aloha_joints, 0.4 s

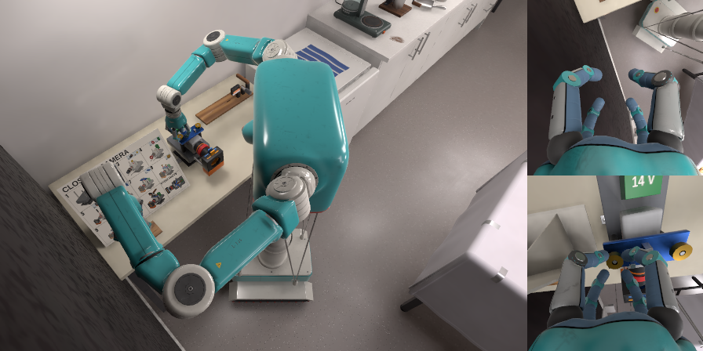R joints 56 52 -69 100 72 -80 -113, 434 -248 997, -2 -1 -100, -99 15 2, 30, tips 0 -21 123, 22 0 123, 0 22 123, -22 0 123. L joints 75 68 -52 104 -82 104 -54, 442 300 1261, 0 0 -100, -29 -96 0, 53, tips 0 33 123, 33 0 123, 0 -33 123, -33 0 123. Torso joints 640. Base. Camera 136 676 2064, -4 -56 -83, -100 1 4
[1.306, 1.184, -0.908, 1.817, -1.433, 1.818, -0.937, 0.42, 0.000, 0.033, 0.123, 0.033, 0.000, 0.123, 0.000, -0.033, 0.123, -0.033, 0.000, 0.123, 0.972, 0.909, -1.211, 1.745, 1.261, -1.395, -1.976, 0.23, 0.000, -0.021, 0.123, 0.022, 0.000, 0.123, 0.000, 0.022, 0.123, -0.022, 0.000, 0.123, 0.640, 0.000, 0.000, 0.000]

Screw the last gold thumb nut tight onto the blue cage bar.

[1.306, 1.184, -0.908, 1.817, -1.433, 1.818, -0.937, 0.42, 0.000, 0.033, 0.123, 0.032, 0.000, 0.123, 0.000, -0.033, 0.123, -0.033, 0.000, 0.123, 0.963, 0.903, -1.216, 1.734, 1.250, -1.384, -1.984, 0.23, 0.000, -0.021, 0.123, 0.021, 0.000, 0.123, 0.000, 0.021, 0.123, -0.021, 0.000, 0.123, 0.640, 0.000, 0.000, 0.000]
